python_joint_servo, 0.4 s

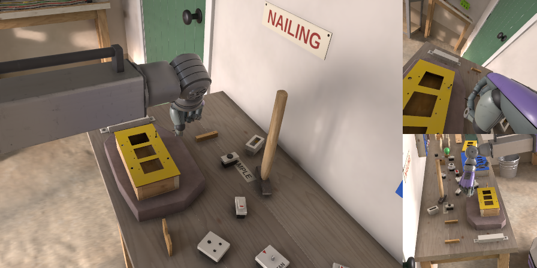R joints -6 87 201 31 -72 -63, 749 167 113, -7 -4 -100, 43 90 -7, 0, tips 17 43 103, 20 51 102, 7 32 70, -8 29 65, -17 31 57. Torso joints 679. Base. Camera 502 -407 601, 37 69 -62, 89 -45 3
arm.servo_j([-0.101, 1.514, 0.201, 0.534, -1.261, -1.108])
arm.gripper.move(0.000)
arm.move_thumb(0.017, 0.043, 0.103)
arm.move_index(0.020, 0.051, 0.102)
arm.move_middle(0.007, 0.032, 0.070)
arm.move_ring(-0.008, 0.029, 0.065)
arm.move_little(-0.017, 0.031, 0.057)
torso.move(0.679)
base.move(0.000, 0.000, 0.000)

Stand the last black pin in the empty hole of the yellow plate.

arm.servo_j([-0.248, 1.562, 0.150, 0.337, -1.012, -0.713])
arm.move_thumb(0.020, 0.058, 0.091)
arm.move_index(0.024, 0.037, 0.090)
arm.move_ring(-0.008, 0.029, 0.063)
arm.move_little(-0.017, 0.031, 0.058)
